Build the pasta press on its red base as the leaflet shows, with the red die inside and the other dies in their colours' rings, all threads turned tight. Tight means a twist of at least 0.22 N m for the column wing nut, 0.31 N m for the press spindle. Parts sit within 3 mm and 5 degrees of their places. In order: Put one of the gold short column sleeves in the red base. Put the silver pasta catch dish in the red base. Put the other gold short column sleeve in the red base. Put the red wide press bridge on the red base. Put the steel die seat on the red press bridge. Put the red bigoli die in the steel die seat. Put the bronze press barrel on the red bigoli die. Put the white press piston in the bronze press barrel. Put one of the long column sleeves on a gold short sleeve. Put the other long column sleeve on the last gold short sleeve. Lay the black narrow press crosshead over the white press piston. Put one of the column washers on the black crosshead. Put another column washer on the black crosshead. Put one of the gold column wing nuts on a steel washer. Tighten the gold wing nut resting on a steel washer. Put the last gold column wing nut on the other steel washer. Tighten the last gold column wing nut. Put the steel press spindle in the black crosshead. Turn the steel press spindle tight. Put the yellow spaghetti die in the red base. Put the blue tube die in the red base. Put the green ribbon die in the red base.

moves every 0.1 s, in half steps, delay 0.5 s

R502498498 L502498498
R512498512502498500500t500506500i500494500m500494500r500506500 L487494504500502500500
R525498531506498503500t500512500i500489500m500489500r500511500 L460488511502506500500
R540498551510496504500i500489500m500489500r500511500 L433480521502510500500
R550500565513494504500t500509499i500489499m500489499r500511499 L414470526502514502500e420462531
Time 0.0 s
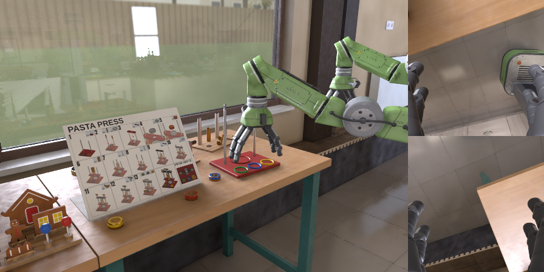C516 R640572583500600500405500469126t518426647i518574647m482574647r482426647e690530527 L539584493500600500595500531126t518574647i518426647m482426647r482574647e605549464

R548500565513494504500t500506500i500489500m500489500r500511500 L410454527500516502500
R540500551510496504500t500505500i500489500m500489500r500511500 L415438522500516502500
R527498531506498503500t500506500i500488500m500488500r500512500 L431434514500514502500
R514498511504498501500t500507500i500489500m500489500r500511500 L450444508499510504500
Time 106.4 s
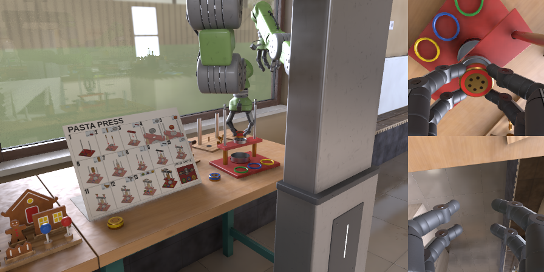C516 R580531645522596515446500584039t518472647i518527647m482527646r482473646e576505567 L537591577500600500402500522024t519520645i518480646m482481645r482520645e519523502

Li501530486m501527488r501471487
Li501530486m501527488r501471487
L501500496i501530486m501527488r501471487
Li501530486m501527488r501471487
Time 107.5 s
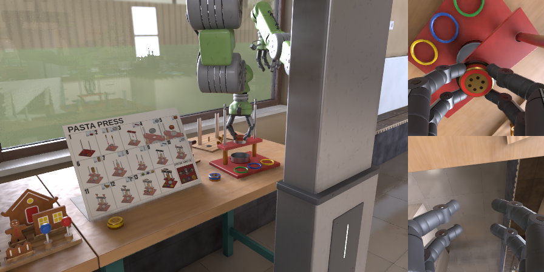C516 R579531645522596515446500584039t518472647i518527647m482527646r482473646e576505567 L537594577500600499402500522024t519520645i518480646m482481645r482520646e519524502

Lt500513500i500486500m500485500r500514500
Lt499514500i500481500m500480500r500520500
Li500487500m500484500
Li500495500m500494500r500507500
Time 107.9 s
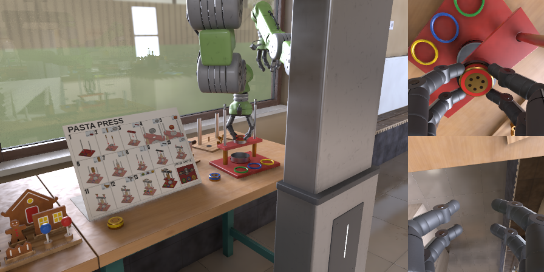C516 R580531645522596515446500584039t518472647i518527647m482527646r482473646e576505567 L537594577500600499402500522029t519523646i518478646m482479646r482522646e519524502

Lm500500501r500499501
L499494496m500502501
L499474496t500500501
L498450498r500499500
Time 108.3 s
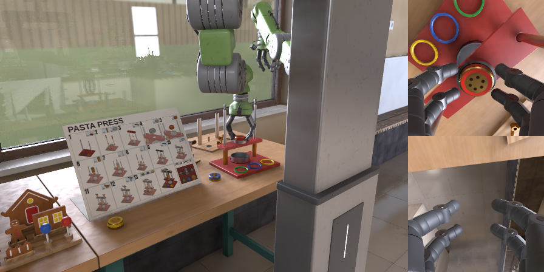C516 R579531645522596515446500584039t518472647i518527647m482527646r482473646e576505567 L537595577500600499402500522056t519536646i518464646m482464646r482536646e519524502

L492428499
L482418501
L458416509
L435424515
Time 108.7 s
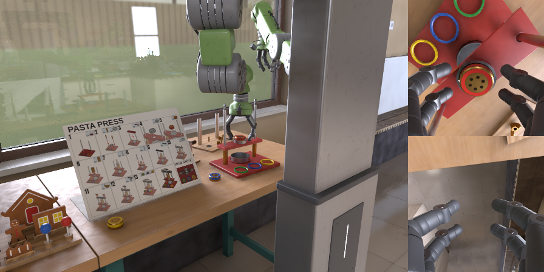C516 R580531645522596515446500584039t518472647i518527647m482527646r482473646e576505567 L537594577500600499402500522061t518538646i518461646m482461647r482539647e519524502

L407440523
L386458525500498500500
L374474523
L369488516
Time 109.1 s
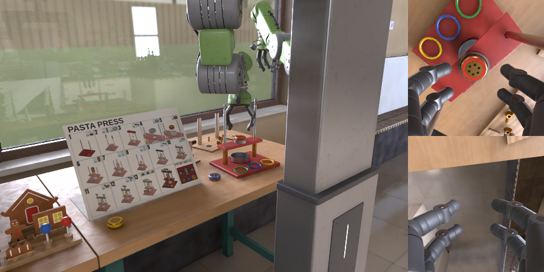C516 R580531645522596515446500584039t518472647i518527647m482527646r482473646e576505567 L534580578500600500402500522061t518538647i518461646m482462647r482538647e518517502

L369502506
L368510498
L372520490502500502500
L371526482
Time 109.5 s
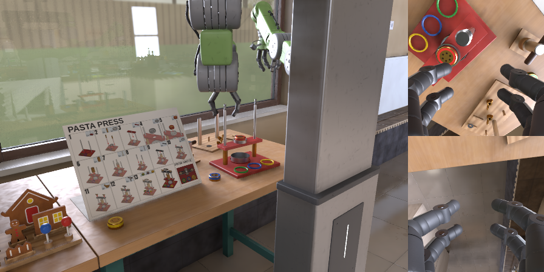C516 R579531645522596515446500584039t518472647i518527647m482527646r482473646e576505567 L515568583501600500402501521061t518538647i518461646m482462647r482538647e508512506

L375532474
L376534469
L381538459
L383540450
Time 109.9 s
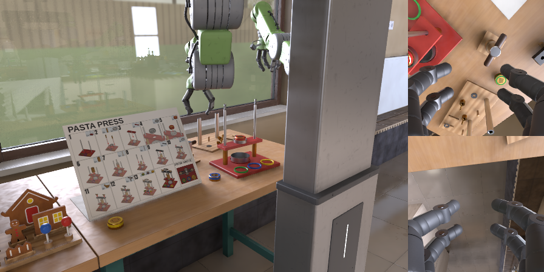C516 R579531645522596515446500584039t518472647i518527647m482527646r482473646e576505567 L488569585501600499402501521061t518538647i518461646m482462647r482538647e497512508

L393544435
L401544426
L415544427
L430542435
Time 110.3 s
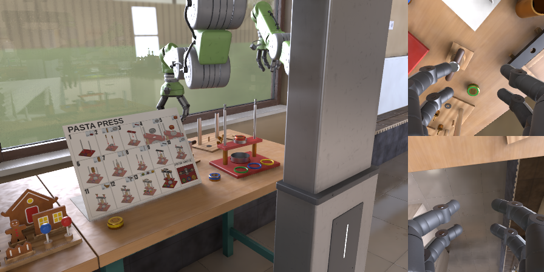C516 R579531645522596515446500584039t518472647i518527647m482527646r482473646e576505567 L462576580501600500402501521061t518538647i518461646m482462647r482538647e485516506

L451540453
L469534470
L485520483
hold
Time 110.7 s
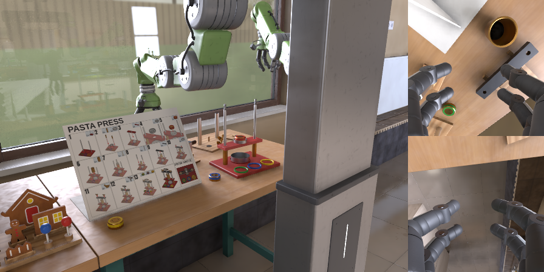C516 R579531645522596515446500584039t518472647i518527647m482527646r482473646e576505567 L440586568500600500402500521061t518538647i518461646m482462647r482538647e477522499

hold
hold
hold
hold
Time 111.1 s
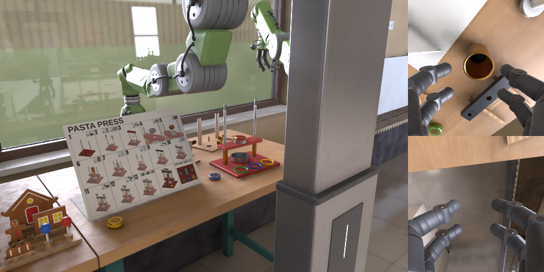C516 R579531645522596515446500584039t518472647i518527647m482527646r482473646e576505567 L430593560500600500402500521061t518538647i518461646m482462647r482538647e474526495

L503498496
hold
hold
hold
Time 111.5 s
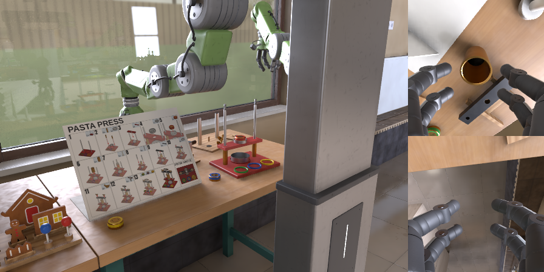C516 R580531645522596515446500584039t518472647i518527647m482527646r482473646e576505567 L430594559500600500402500521061t518538647i518461646m482462647r482538647e474526495

L500518498
L500536500
L500548500
L498546500
L500540498
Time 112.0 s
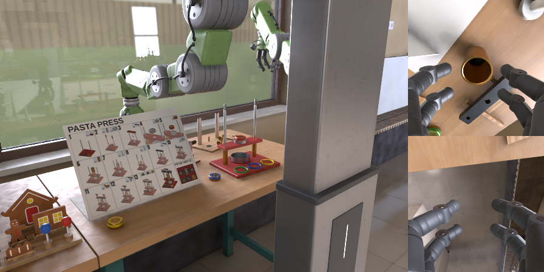C516 R579531645522596515446500584039t518472647i518527647m482527646r482473646e576505567 L431594559500600500402500521061t518538647i518461646m482462647r482538647e474526495

L500528498
L501514496
hold
hold
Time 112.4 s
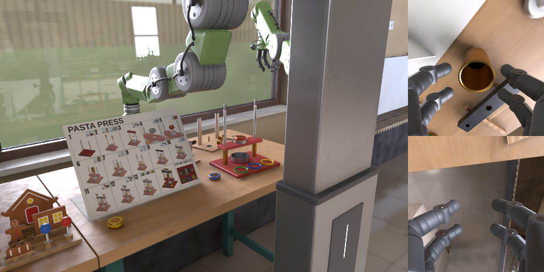C516 R579531645522596515446500584039t518472647i518527647m482527646r482473646e576505567 L430602560500600500402500521061t518538647i518461646m482462647r482538647e473528496

hold
Lt500497500i500503501m500503500r500497500
Lt500491500i500508501m500508500r500492500
Lt500488500i500512501m500512500r500488500
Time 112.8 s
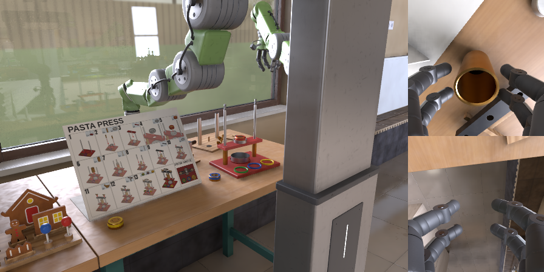C516 R579531645522596515446500584039t518472647i518527647m482527646r482473646e576505567 L430606560500600500402500521061t518538647i518461646m482462647r482538647e473529497

Lt500487500i500512500m500512500r500488500
Lt500494500i500511500m500511500r500489500
Lt500496498i500505498m500505498r500496498
Lt500490496i500514495m500514495r500488496
Lt500483493i500522491m500522491r500479492
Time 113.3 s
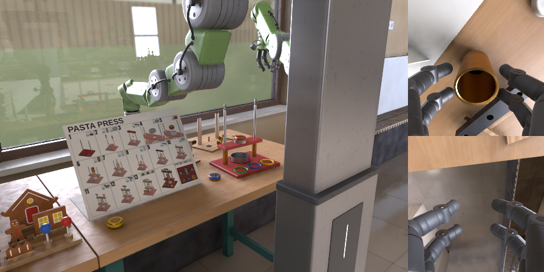C516 R579531645522596515446500584039t518472647i518527647m482527646r482473646e576505567 L430606560500600500402500521051t518533647i518466647m482466647r482534647e473529496

Lm500521493
Lt500484495i500521493
hold
hold
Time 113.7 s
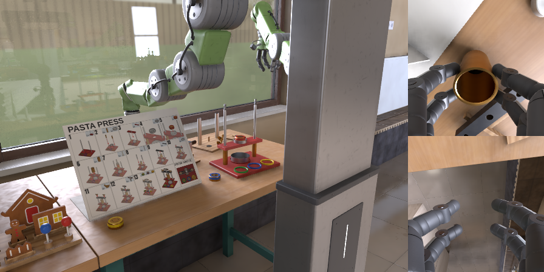C516 R579531645522596515446500584039t518472647i518527647m482527646r482473646e576505567 L430606560500600500402500521040t518528647i518472647m482472647r482527647e473529496

hold
hold
L500494498
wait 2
L500496498
hold
L502492498
L508474503
L516454513
L537436535500500500500
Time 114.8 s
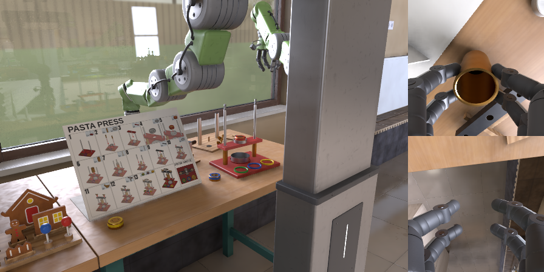C516 R579531645522596515446500584039t518472647i518527647m482527646r482473646e576505567 L430607560500600500402500521036t519526646i518474646m482474646r482526646e473529497

L556426554498500500500t499483495i501524492m501523492r501477492
L572420567t499480493i501527490m501526490r501474490
L582422569498500500500t499478492i501530488m501529488r501471488
L594428565i501530488r501471488
L602436558i501530488r501471488
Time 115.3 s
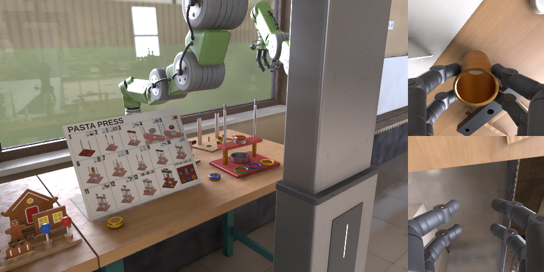C516 R579531645523596515446500584039t518472647i518527647m482527646r482473646e576505567 L432601562500600500402500521036t519526646i518474646m482474646r482526646e475527498

L612444548i501530488m501529488
L617450538
L621458527
L627464518
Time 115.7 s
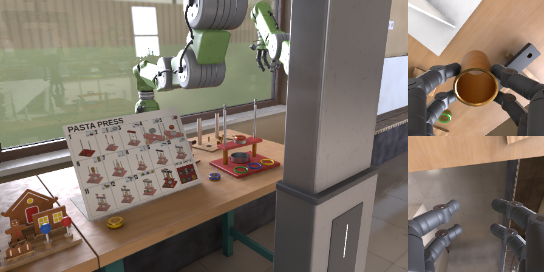C516 R579531645522596515446500584039t518472647i518527647m482527646r482473646e576505567 L448586576500600499402500521036t519526646i518474646m482474646r482525646e481517507

L629470506e556498506
L631476496e559508498
L630482486e559510488
L630486476
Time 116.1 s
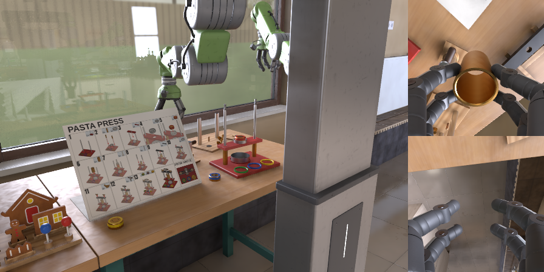C516 R579531645522596515446500584039t518472647i518527647m482527646r482473646e576505567 L471576586499600499402500521036t519526646i518474646m482474646r482525645e492511512

L630494465
L624496462
L612500464502500498500
L594504471
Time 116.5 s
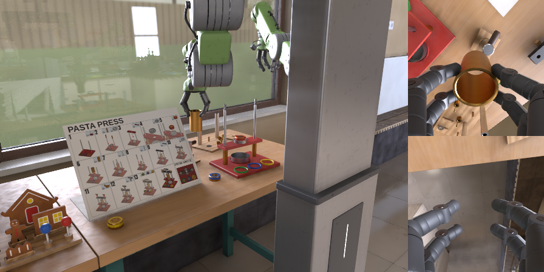C516 R580531645522596514446500584039t518472647i518527647m482527646r482473646e576505567 L497571588499600499402499521036t519526646i518474646m482474646r482525645e504512510

L569512477
L543514485
L520510491
L507502495
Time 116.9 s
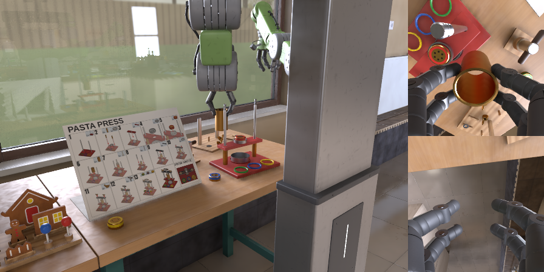C516 R580531645522596514446500584039t518472647i518527647m482527646r482473646e576505567 L524570582499600499402499521036t519525646i518474646m482474646r482525645e515514504

hold
L499496496
hold
hold
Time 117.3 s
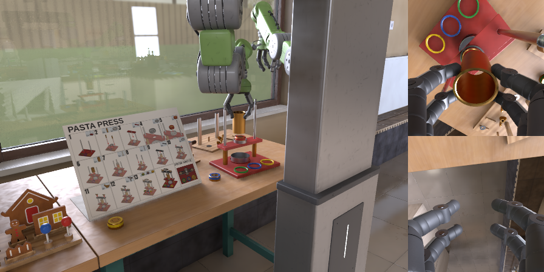C516 R580531645522596514446500584039t518472647i518527647m482527646r482473646e576505567 L537573578500600500402500521036t519525646i518474646m482474646r482525645e519515502

L499496496i501530488m501529489r501472489
Li501530488m501529489r501472489
Li501530488m501529489r501472489
L499496496i501530488m501529488r501471488
Li501530488m501529488r501471488
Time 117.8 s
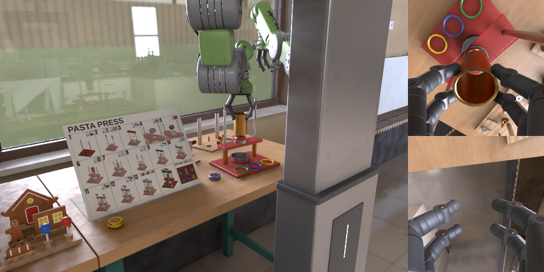C516 R580531645522596515446500584039t518472647i518527647m482527646r482473646e576505567 L537573578500600500402500521036t519526646i518474646m482474646r482525646e519515502

Li501530488m501529489r501472489
L499500496i501530488m501529489r501472489
L499506492i501530488m501529489r501472489
L499512492i501530488m501529488r501471488
L499514494i501530488m501529488r501471488
L499514496i501530488m501529489r501471489
L499516496i501530488m501529489r501472489
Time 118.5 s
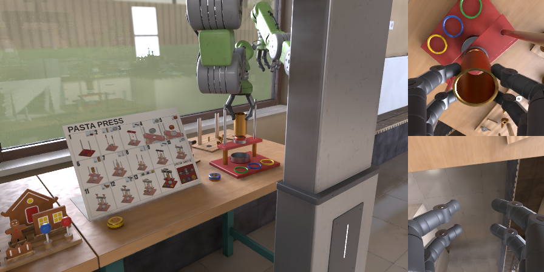C516 R579531645522596515446500584039t518472647i518527647m482527646r482473646e576505567 L537574578500600500402500521036t519526646i518474646m482474646r482525646e519515502

L501512496i501530488m501529489r501472489
L501504496502500500500i502530488m502529489r502472489
Li502530488m502529488r502472488
Li502530488m502529488r502472488
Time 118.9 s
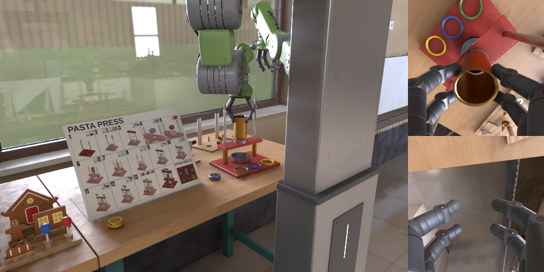C516 R579531645522596515446500584039t518472647i518527647m482527646r482473646e576505567 L536577577500600500402500521036t519525646i518474646m482474646r482525646e519517501

Li502530488m502529489r502472489
L499500496t500489497i501516496m501515496r501485496
Lt500501500i500501500m500501500r500500501
Li500499500m500499500r500501500
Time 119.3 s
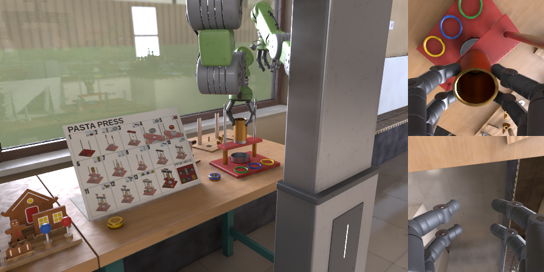C516 R579531645522596515446500584039t518472647i518527647m482527646r482473646e576505567 L537579577500600500402500521036t519525646i518474646m482474646r482525645e519519501

Lt500501500i500499500m500499500r500501500
Lt500501500i500498500m500498500r500501500
Lt500502500i500498500m500498500r500502500
Lt500508500i500492500m500492500r500508500
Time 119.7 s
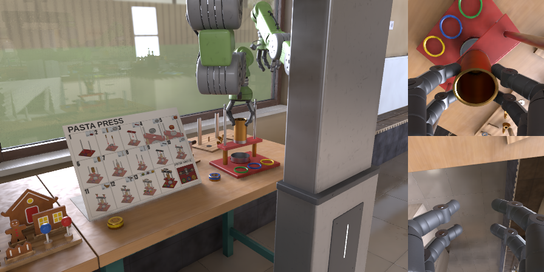C516 R579531645522596515446500584039t518472647i518527647m482527646r482473646e576505567 L536579577500600501402500521039t519527646i518473646m482473646r482527646e519519501

Lt500509500m500491500r500509500
Lt500506500i500495500m500494500r500506500
Lm500498500
L501488496
L500470498
L500458498
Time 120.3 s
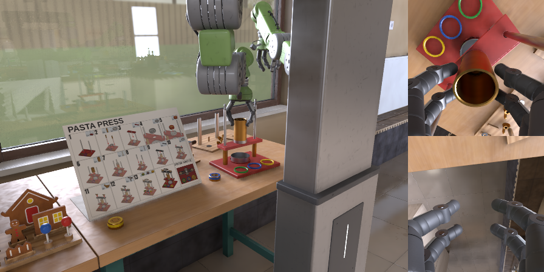C516 R579531645522596515446500584039t518472647i518527647m482527646r482473646e576505567 L536579577500600500402500521052t519534646i518466646m482466646r482533646e519519501

L498458498
L499468496
hold
hold
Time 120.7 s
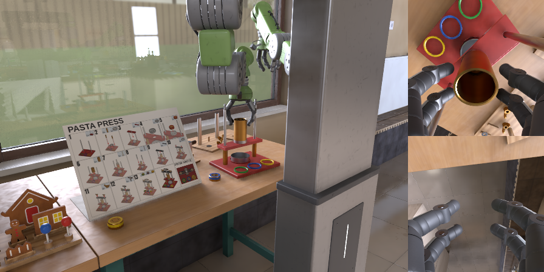C516 R579531645522596515446500584039t518472647i518527647m482527646r482473646e576505567 L537577577500600501402500521056t519536646i518464646m482464646r482536646e519518501

hold
L477486506t500495500i500505500m500505500r500495500
L449472516t500490500m500510500
L423462521500498500500t500495500m500506500
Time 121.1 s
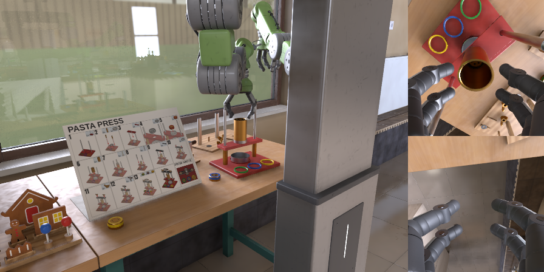C516 R580531645522596515446500584039t518472647i518527647m482527646r482473646e576505567 L536571577500600501402500521056t519536646i518464646m482464646r482536646e519514501

L405464520500496500500t500495500i500505500m500505500r500495500
L384468515502496500500t500497500i500505500m500504500r500495500
L371476508502496500500i500505500
L364482501502496500500t500495499i500508499m500508499r500493499
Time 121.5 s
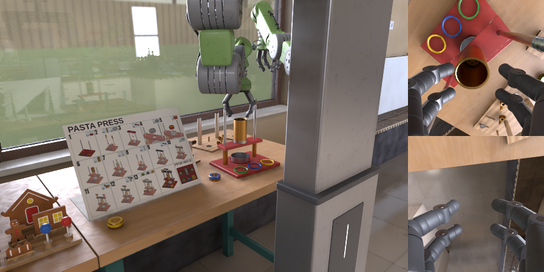C516 R580531645522596515446500584039t518472647i518527647m482527646r482473646e576505567 L532568579500600501402500521049t519532646i518467646m482467646r482533646e517513503

Re499498504 L364484499502496500500t500499500i500501500m500501500r500499500e441500510
L365488497502496500500
L363490495502496502500
L362494487500496502500
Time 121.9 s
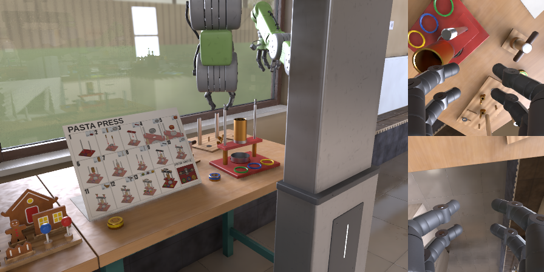C516 R579531645522596515446500584039t518472647i518527647m482527646r482473646e576505567 L509562583500600501402500518038t519527646i518473646m482473646r482528646e508510505

L366500477500496502500
L368508467500494500500
L371514458
L377522447502496502500
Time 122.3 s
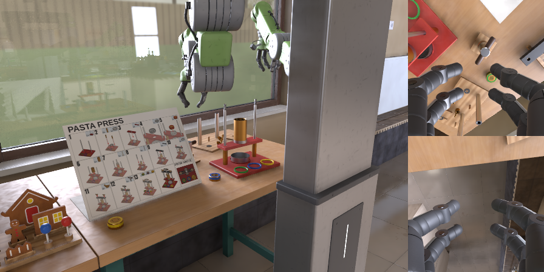C516 R579531645522596515446500584039t518472647i518527647m482527646r482473646e576505567 L481560583500600502401500515035t519525646i518474646m482475646r482526646e495509507

L383530437502496502500
L389538428500496502500
L394540421500496502500
L403548414498496502500
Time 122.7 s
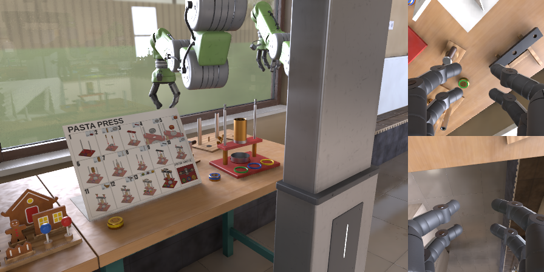C516 R579531645522596515446500584039t518472647i518527647m482527646r482473646e576505567 L454561578501600501401501512035t519525646i518474646m482475646r482526646e483509506

L408550411498496502500
L412554410500494502500
L414554410500496500500
L420556413498496500500
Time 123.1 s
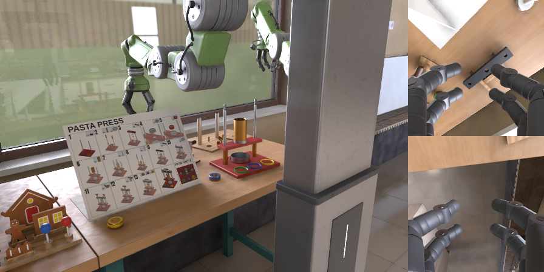C516 R579531645522596515446500584039t518472647i518527647m482527646r482473646e576505567 L430569565500600502400500509036t519525646i518474646m482475646r482526646e473514499

L428552425498496502500
L447546442
L466534464500498502500
L485520481
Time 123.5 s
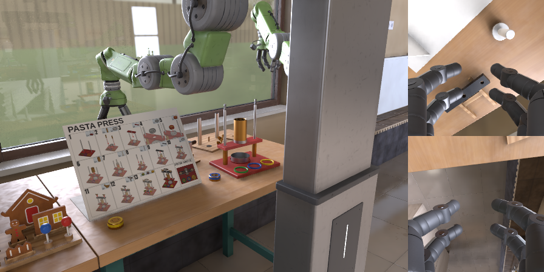C516 R579531645522596515446500584039t518472647i518527647m482527646r482473646e576505567 L412580547501600501400500506036t519525646i518474646m482475646r482526646e465521490

hold
L501498496
hold
hold
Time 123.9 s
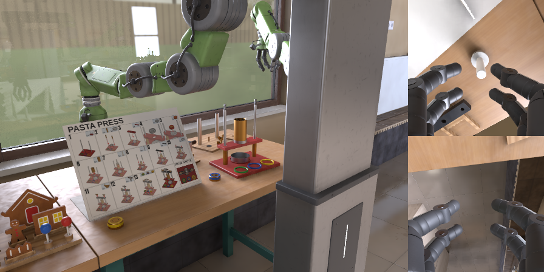C516 R579531645522596515446500584039t518472647i518527647m482527646r482473646e576505567 L400590535501600500400501504036t519525646i518474646m482475646r482526646e459524486

hold
L502498500
L504498501
hold
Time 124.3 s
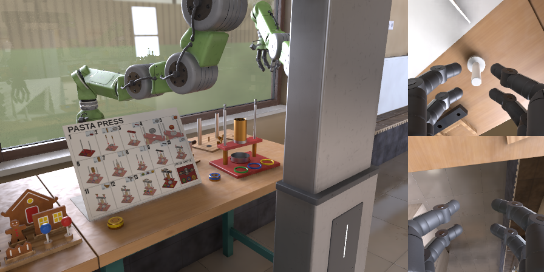C516 R579531645522596515446500584039t518472647i518527647m482527646r482473646e576505567 L399591534500600500400500504036t519525646i518474646m482475646r482526646e459525486

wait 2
L498526498
L498550498
L498558498502500500500
L500544498
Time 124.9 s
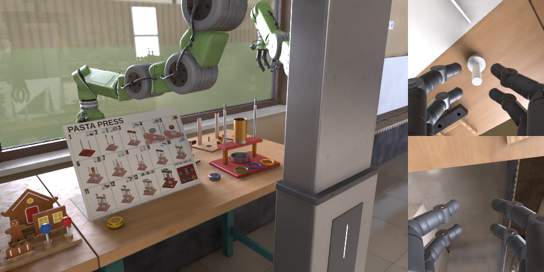C516 R579531645522596515446500584039t518472647i518527647m482527646r482473646e576505567 L399591534500600499400500504036t519525646i518474646m482475646r482526646e459525486

L500526498
hold
L503498496
hold
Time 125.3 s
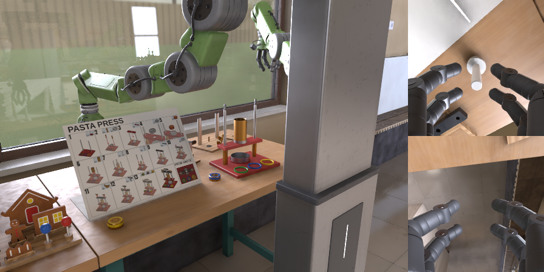C516 R579531645522596515446500584039t518472647i518527647m482527646r482473646e576505567 L399597534500600499400500504036t519525646i518474646m482475646r482526646e459527486

hold
Lm500509500r500491500
Lm500515496r500485496
Lm500515495r500485495
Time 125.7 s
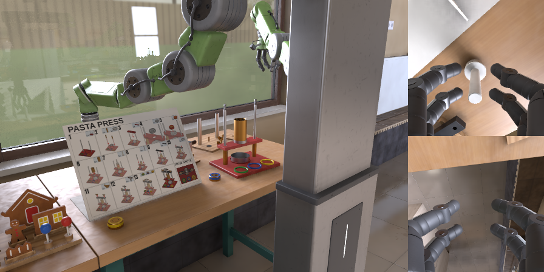C516 R579531645522596515446500584039t518472647i518527647m482527646r482473646e576505567 L398602535500600500400500504036t519525646i518474646m482475646r482526646e459528486

Lm500515494r500485494
Lm500514494r500486494
Lm500514494r500486494
hold
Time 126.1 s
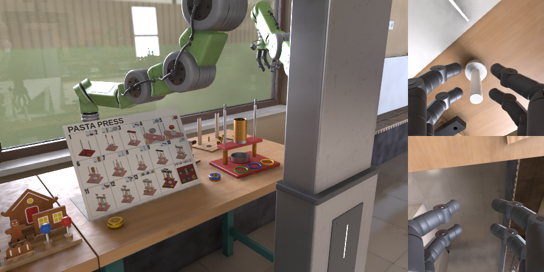C516 R579531645522596515446500584039t518472647i518527647m482527646r482473646e576505567 L399602534500600500400500504036t519525646i518474646m482478646r482523646e459528486

hold
hold
L509478508
L518456523
L538436551
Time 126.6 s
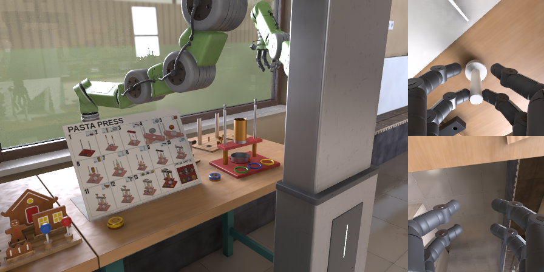C516 R579531645522596515446500584039t518472647i518527647m482527646r482473646e576505567 L399602534500600500400500504036t519525646i518474646m482486644r482515643e459528486

L559430573
L572428589
Re497498504 L579430593e523464555
L586428588e530464550
L594428577e537468547
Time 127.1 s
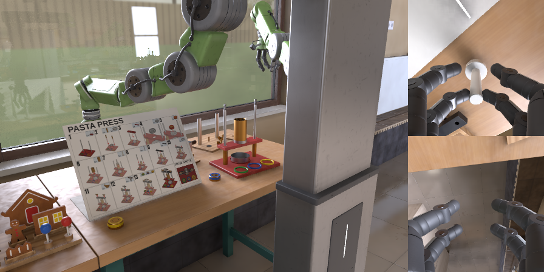C516 R579531645523596515446500584039t518472647i518527647m482527646r482473646e576505567 L401597538500600500400500504036t519525646i518474646m482486644r482515643e461526488

L603428564
L611430553
L618430545
L621432537
